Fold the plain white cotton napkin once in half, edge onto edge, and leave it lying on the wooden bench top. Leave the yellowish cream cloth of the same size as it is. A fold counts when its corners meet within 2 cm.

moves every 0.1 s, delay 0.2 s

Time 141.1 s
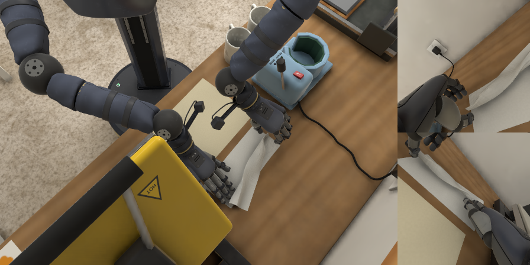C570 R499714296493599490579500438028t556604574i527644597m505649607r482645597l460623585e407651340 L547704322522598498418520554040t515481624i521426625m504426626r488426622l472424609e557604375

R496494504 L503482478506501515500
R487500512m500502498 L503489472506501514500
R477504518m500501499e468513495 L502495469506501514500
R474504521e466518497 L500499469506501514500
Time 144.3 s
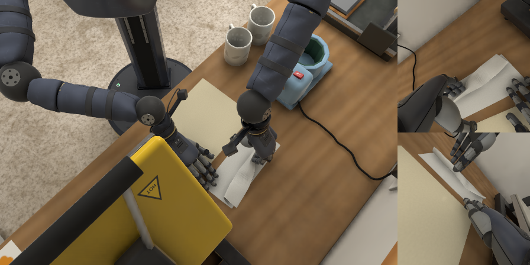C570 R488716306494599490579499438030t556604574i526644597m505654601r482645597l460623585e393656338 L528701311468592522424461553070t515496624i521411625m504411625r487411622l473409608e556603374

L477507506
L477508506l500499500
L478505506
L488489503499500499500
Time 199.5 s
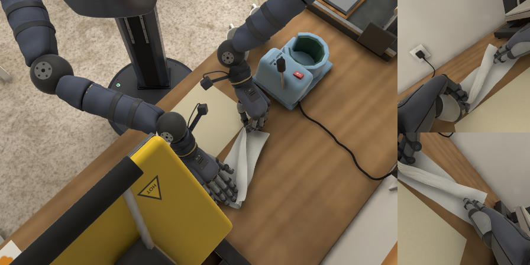C570 R501716295494599489579498438030t556604574i526644597m504653602r482645597l460623585e410657343 L533708330502597475436521574000t515458623i521445625m504449624r488451622l472448609e566610388

L500500500499500500500
hold
hold
hold
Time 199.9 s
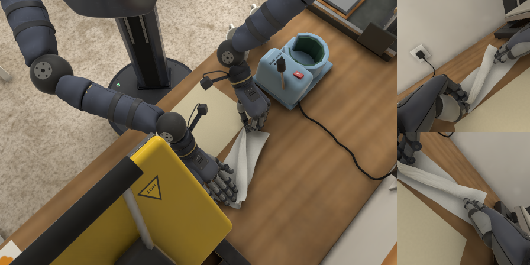C570 R501716295494599489579498438030t556604574i526644597m504653602r482645597l460623585e410657343 L533708330502597474436521574000t515458623i521445625m504449624r488451622l472448609e566610388

hold
L499500500499502494500
L499500499498505489500
Rm500500501 L498501499497506486500e488503475
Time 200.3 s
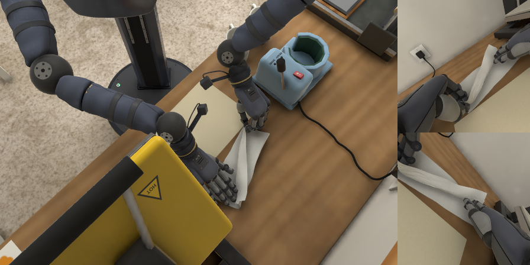C570 R501716295494599489579498438030t556604574i526644597m504653602r482645597l460623585e410657343 L533708330503596474437522574000t515458623i521445625m504449624r488451622l472448609e567611388

L498501499495507486500
L498501500495507487500
Rm500499500 L499501500495505488500
Rm500501499 L499500500497503493500
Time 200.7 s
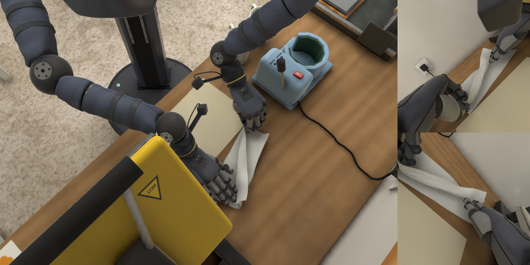C570 R501716295494599489579498438030t556604574i526644597m504654602r482645597l460623585e410657343 L533708330519593468450538578000t515458623i521445625m504449624r488451622l472448609e562612378

Rm500499500 L500500500
hold
Rm500499501
hold
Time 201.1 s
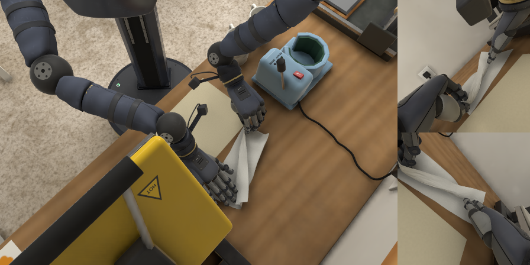C570 R501716295494599490579498438030t556604574i526644597m504654601r482645597l460623585e410657343 L533708329526590464457544579000t515458623i521445625m504449624r488451622l472448609e560615374

hold
hold
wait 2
R500494501m500499501
R499488502
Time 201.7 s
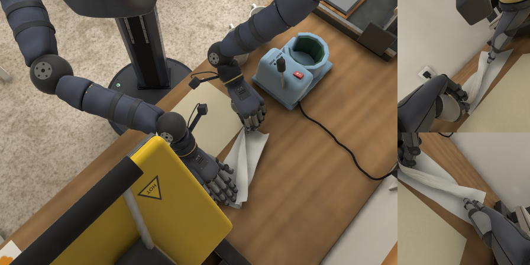C570 R501716295494599489579498438030t556604574i526644597m504654602r482645597l460623585e410657343 L533708330526590464456544578000t515458623i521445625m504449624r488451622l472448609e560615374

R493487505
R487487507
R488484507498500498500m500501499
R494480504496500495500
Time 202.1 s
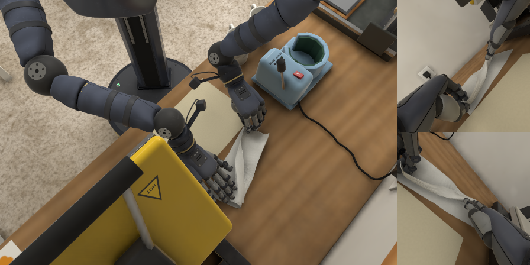C570 R499712297494599489579498438030t556604574i526644597m504653603r482645597l460623585e408655341 L533708330526590464456544578000t515458623i521445625m504449624r488451622l472448609e560615374

R506481498496499491500
R517485492496498487500e498499499
R522488490495497485500e501499500
R523488489494497484500e504502501
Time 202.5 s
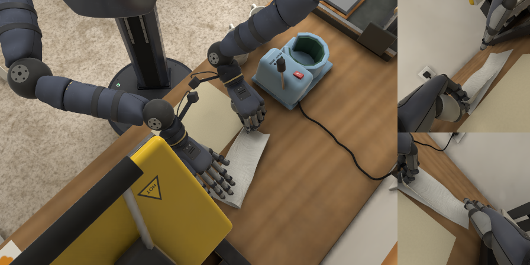C570 R500704297504599484579487440030t556604574i526644597m504654602r482645597l460623585e400653339 L533708330526590464456544578000t515458623i521445625m504449624r488451622l472448609e560615374

R522488489495498484500e505508504
R520490490495498486500
R513493494497498491500
hold
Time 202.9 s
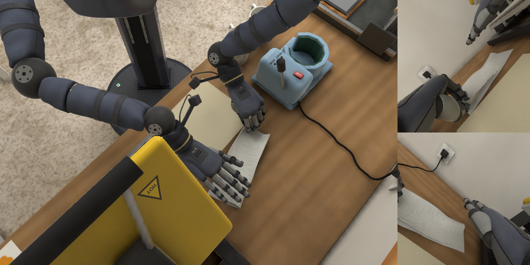C570 R510699292527594478575465444030t556604574i526644597m504654602r482645597l460623585e402655339 L533708330526590464456544579000t515458623i521445625m504449624r488451622l472448609e560615374

hold
hold
Ri498492509m500489511r502487513l503494507
Ri497494507m499484515r503485514l504496506
Ri497494507m499484514r503484513l505496505
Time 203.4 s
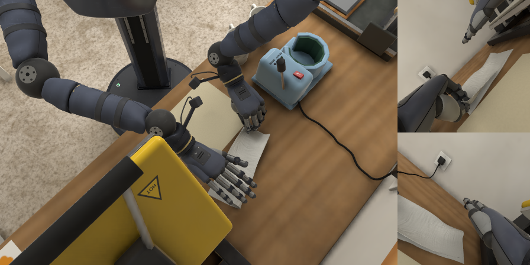C570 R513698291533592477574460446030t556604574i526644597m504654602r482645597l460623585e403656340 L533708330526590464456544579000t515458623i521445625m504449624r488451622l472448609e560615374

Ri498493507m500483512r503483511l504493506
Ri499492508m500487508r502483509l503490508
Ri499490508m500490505r501486506
Ri499489508m500494502r500491503l501495504
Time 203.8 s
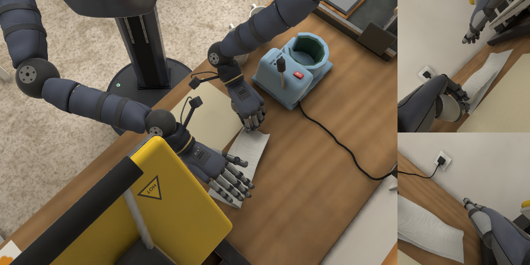C570 R513698291532592477574460446016t556604574i523636606m504635619r486625614l466616593e403656340 L533708330526590464456544579000t515458623i521445625m504449624r488451622l472448609e560615374

Ri499487508m500495501r500496501l501494504
Ri499487507m500495501l500496503
Ri499488506m500494501
Rm500494501
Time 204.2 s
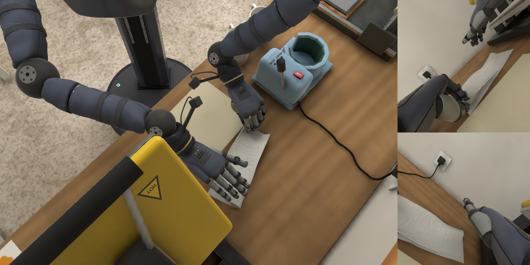C570 R513698291532592477574460446003t556604574i522621617m504623624r487610621l467607600e403656340 L533708330526590464456544579000t515458623i521445625m504449624r488451622l472448609e560615374

Rm500494500
Rm500494500
Rm500495500 L502499498
L505498496
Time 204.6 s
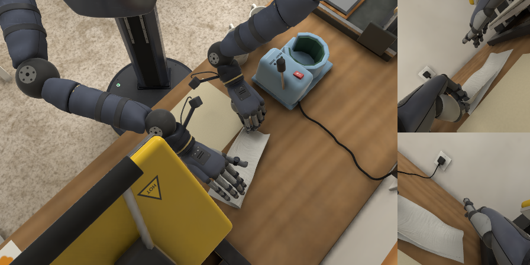C570 R513698291532592477574460446000t556604574i521609623m504615625r487610621l467605602e403656340 L533708330526590464456544579000t515458623i521445625m504449624r488451622l472448609e560615374

L506499496e500495502
L506500497
L504500497
hold
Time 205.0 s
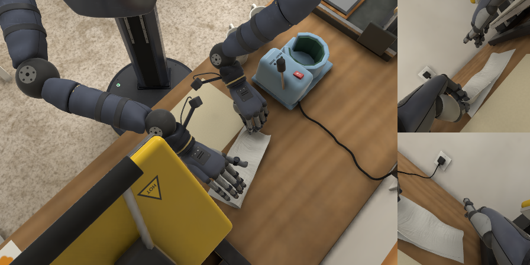C570 R513698291532592477574460446000t556604574i521609623m504610625r487610621l467605602e403656340 L535708328526590464456544579000t515458623i521445625m504449624r488451622l472448609e561613375

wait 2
Lt501495498i499504498m500499500r500498500l500499500
L499499501t501504500i500497500m500492501r499491500l498492501
L497498502501500500500t500514501i500488500m500485501r500483501l499484500
R499499500 L495497503503500501500t500517502i500486501m500485501r500481501l500483500
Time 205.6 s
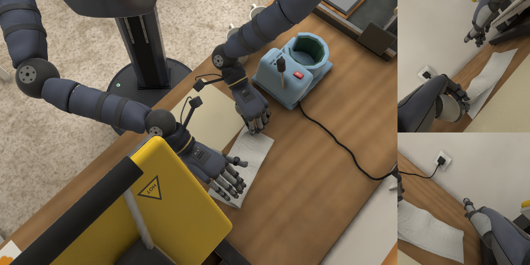C570 R513698291532592477574460446000t556604574i521609623m504610625r487610621l467605602e403656340 L536708328526590464456544579000t515458623i521445625m504448624r488451622l472448609e561613375

R496493502502501502500 L491496505505499503500m500490500r500488499
R492486504504501505500 L489495507507498505500i500495500r500495499l501494499
R490483506505501507500 L486494510508498507500m500498500e501486507
R489483507505501507500 L485491512510497509500e500482510
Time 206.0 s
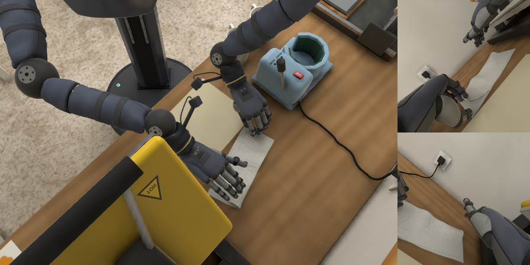C570 R512697291531592478574462445000t556604574i521609623m504610625r487610621l467605602e402655340 L534707329524592468455540580026t515473624i521432626m504432625r487431622l472431610e561611376

R489483507505501507500 L489482510511497510500e503474522
R489483505505501507500 L494473507511496511500e505466534
R491483506505501506500 L500466504511496512500e501460542
R491484506505501506500e498481497 L503465501511497511500e494458540
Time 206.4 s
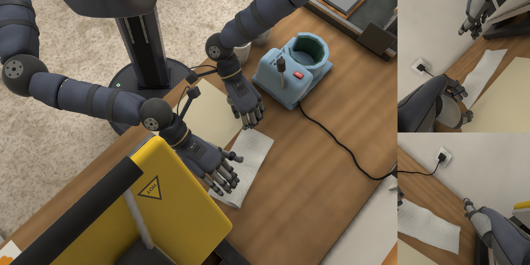C570 R507690294521596484577473441000t556604574i521609623m504610625r487610621l467605602e400647337 L528702334513597482448522582030t515475625i521431625m504431625r487430622l472428609e561603381

R494490504e499485498 L503475499506498507500e493472525
L501490499502499503500e497489510
R500500499
hold
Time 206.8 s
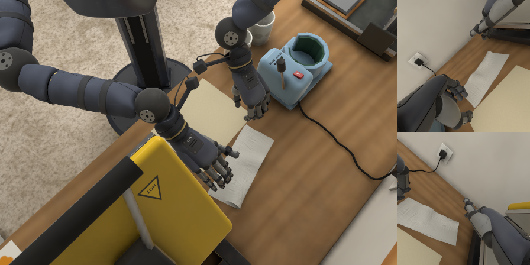C570 R503683296513599489578483439000t556604574i521609623m504610625r487610621l467605602e399640336 L528690335498600495442503582030t515475625i521430625m504431625r487430622l472428609e560588397

hold
hold
hold
L499499500
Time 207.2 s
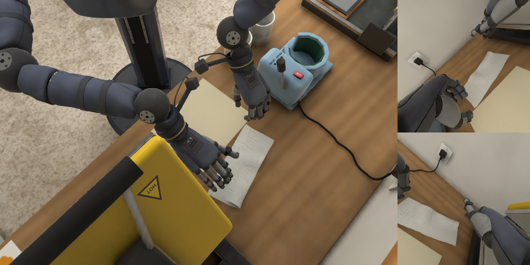C570 R503683296513599490578483439000t556604574i521609623m504610625r487610621l467605602e399640336 L528690335497600496442502581030t515475625i521430625m504431625r487430622l472428609e560588397

R500500500
hold
hold
hold
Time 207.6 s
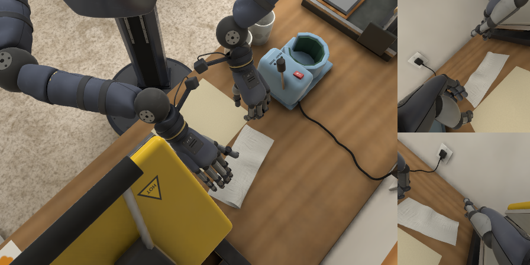C570 R503683296513599490578483439000t556604574i521609623m504610625r487610621l467605602e399640336 L528689335498600496442502581030t515475625i521430625m504431625r487430622l472428609e560588397

hold
hold
hold
hold
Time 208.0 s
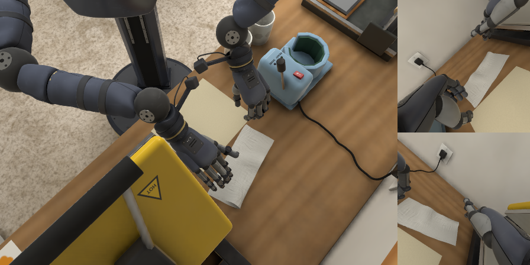C570 R503683296513599490578483439000t556604574i521609623m504610625r487610621l467605602e399640336 L528689335498600496442502581030t515475625i521430625m504431625r487430622l472428609e560588397

hold
hold
hold
hold
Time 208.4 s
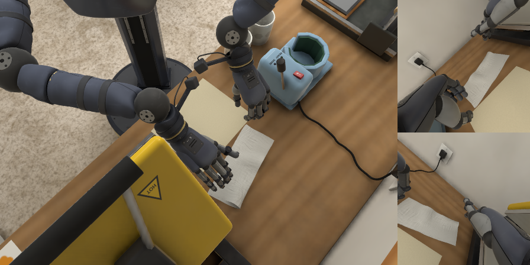C570 R503683296513599490578483439000t556604574i521609623m504610625r487610621l467605602e399640336 L528689335498600496442502581030t515475625i521430625m504431625r487430622l472428609e560588397

done
